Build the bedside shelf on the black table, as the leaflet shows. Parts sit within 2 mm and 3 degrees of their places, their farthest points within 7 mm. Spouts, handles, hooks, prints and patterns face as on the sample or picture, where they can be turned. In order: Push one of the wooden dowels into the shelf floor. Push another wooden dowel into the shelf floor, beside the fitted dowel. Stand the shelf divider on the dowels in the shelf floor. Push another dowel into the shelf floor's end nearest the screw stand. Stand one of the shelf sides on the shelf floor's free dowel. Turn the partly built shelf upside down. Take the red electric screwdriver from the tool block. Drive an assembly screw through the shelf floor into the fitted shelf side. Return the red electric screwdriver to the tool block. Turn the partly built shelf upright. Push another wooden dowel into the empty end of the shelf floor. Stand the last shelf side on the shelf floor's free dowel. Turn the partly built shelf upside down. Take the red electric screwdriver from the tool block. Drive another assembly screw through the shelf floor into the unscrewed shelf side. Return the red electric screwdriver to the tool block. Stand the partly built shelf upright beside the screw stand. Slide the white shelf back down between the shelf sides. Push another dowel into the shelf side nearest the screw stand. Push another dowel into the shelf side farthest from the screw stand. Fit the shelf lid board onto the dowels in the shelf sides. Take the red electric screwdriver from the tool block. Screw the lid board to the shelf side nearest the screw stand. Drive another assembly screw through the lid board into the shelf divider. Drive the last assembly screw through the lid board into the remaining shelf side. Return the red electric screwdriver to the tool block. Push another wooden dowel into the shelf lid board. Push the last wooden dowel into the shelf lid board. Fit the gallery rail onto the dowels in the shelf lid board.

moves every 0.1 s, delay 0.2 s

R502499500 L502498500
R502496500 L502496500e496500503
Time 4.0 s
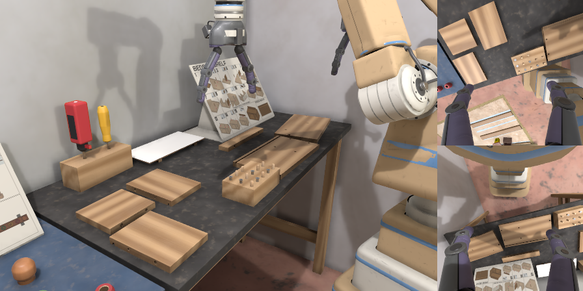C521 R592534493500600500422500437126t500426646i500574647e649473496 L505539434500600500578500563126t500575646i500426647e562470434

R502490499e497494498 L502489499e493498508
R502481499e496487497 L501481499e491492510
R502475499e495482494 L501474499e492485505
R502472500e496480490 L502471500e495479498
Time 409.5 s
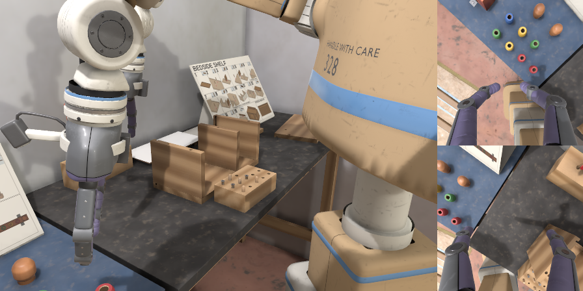C521 R452560417485599498515505599126t500425646i500574646e489475463 L462561332483599497480500598034t500526646i500475647e517478306

R514504558496536496500
R509509557497534496500
R504513557498533496500
R501517558498531497500
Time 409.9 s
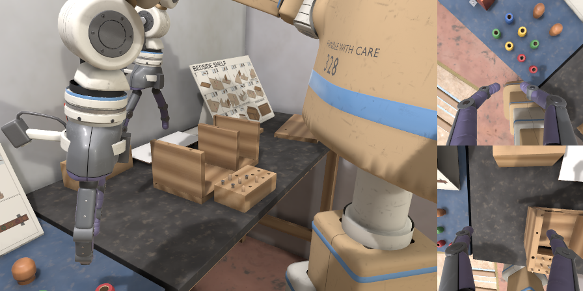C521 R457563441488599498562509578126t500425646i500574646e494476485 L462561332483599497480500598034t500526646i500475647e517478306

R499518558498531498500
R499519558498531498500
R499520558499531497500
R498519557499530497500
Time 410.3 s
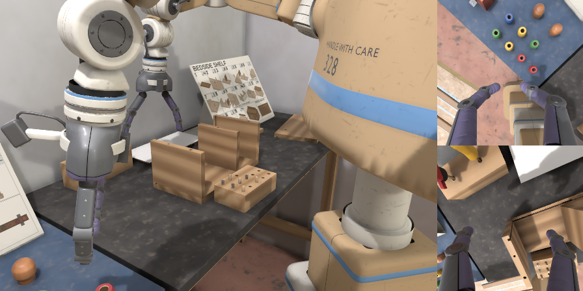C521 R457571465492600498590508542126t500425646i500574646e500483500 L462561333483599496480500598034t500526646i500475647e517478306

R498518556499530498500
R498519556500530498500
R498519556500530498500
R498519557500530498500
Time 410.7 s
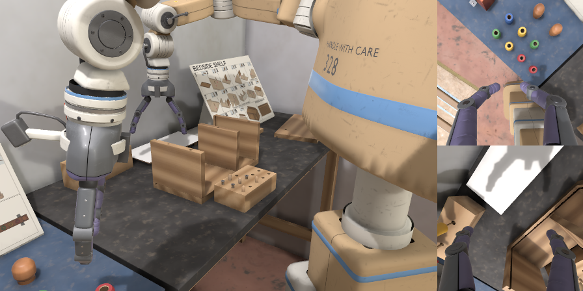C521 R456580490496600499600504499126t500425646i500574646e505490508 L462561333483599496480500598034t500526646i500475647e517478306

R499518556501530499500
R499516550501527499500
R499512540501522499500
R499508529501515500500
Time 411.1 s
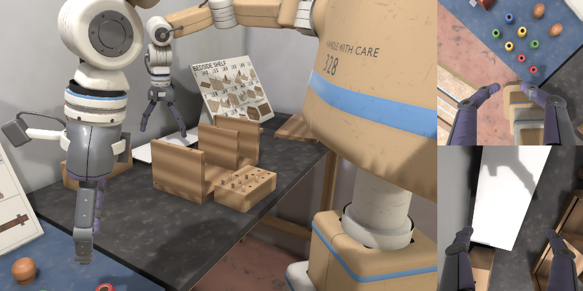C521 R455588513499600500590500457126t500425646i500574646e505496509 L462561333483599496480500598034t500526646i500475647e517478306

R500504517501509500500
R501501507501505500500
hold
R501498499
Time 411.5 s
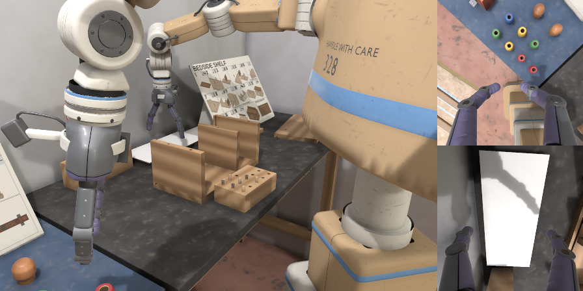C521 R454591522500600500582500443126t500425646i500574646e502500506 L461561333483599496480500598034t500526646i500475647e517478306

hold
hold
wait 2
R503498497
hold
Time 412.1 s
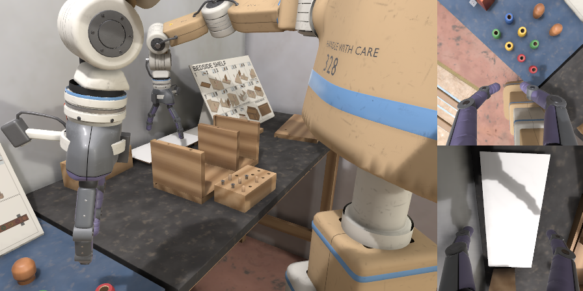C521 R454591522500600501582500443126t500425646i500574646e502500506 L462561333483599496480500598034t500526646i500475647e517478306

R503497497
R502497498
hold
hold
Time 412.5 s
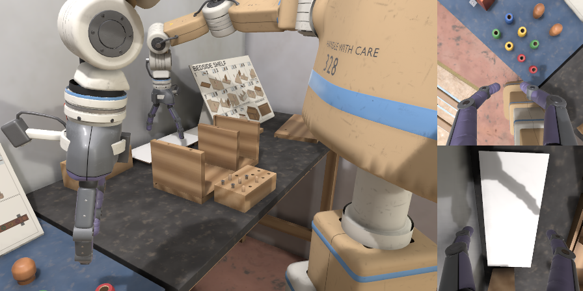C521 R454591522500600501582500443126t500425646i500574646e503500506 L462561333483599496480500598034t500526646i500475647e517478306

R502502498
R503507497
R503512497
R502515497
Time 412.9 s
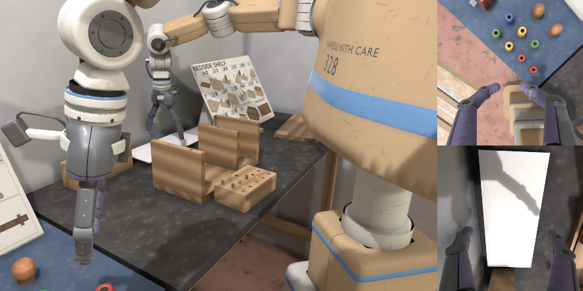C521 R454593522500600501582500443126t500425646i500574646e502501506 L462561333483599496480500598034t500526646i500475647e517478306

R502517497
R502517497t500505500i500494500
R502512498
R502507499i500495500
